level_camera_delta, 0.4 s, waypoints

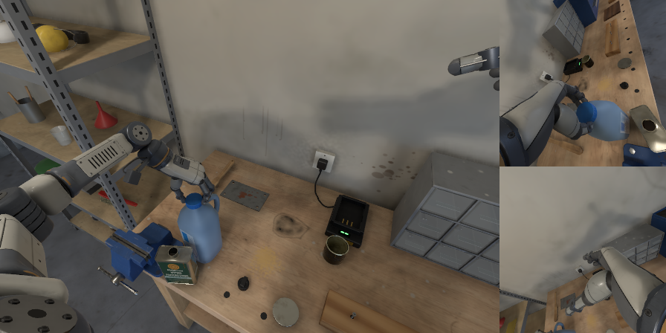R 249 90 263, -52 50 69, 83 14 53, 96, tips 15 -12 123, 21 106 124, 4 106 125, -13 107 122, -28 104 102. L -151 508 435, 0 100 0, -100 0 -5, 37, tips 15 -19 124, 23 -72 125, 6 -71 125, -10 -43 56, -22 -42 51. Camera 761, 0 67 74, 100 0 0

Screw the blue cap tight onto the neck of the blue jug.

R500500501 L500495499499500501485t502468490i498517496m500515496r500500500l500500500
